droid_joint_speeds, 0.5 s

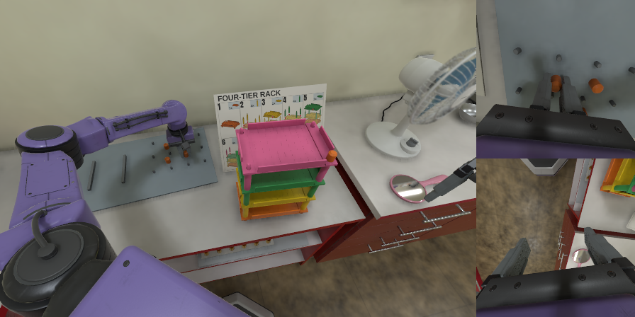R joints 154 56 51 117 89 112 -133, 401 -233 372, 0 0 -100, 56 83 0, 94. L joints 78 69 83 80 -67 -84 78, 515 471 44, 0 0 -100, -67 75 0, 19. Torso joints 830. Base. Head 27 51. Camera 119 35 690, 56 28 -78, 45 -89 0

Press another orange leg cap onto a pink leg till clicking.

[-0.01, 0.00, 0.00, 0.00, 0.00, -0.01, 0.01, 0.00, 0.27, -0.06, 0.18, 0.28, 0.26, -0.59, 0.65, 1.00, 0.004, 0.000, 0.000, 0.000, 0.00, 0.00]
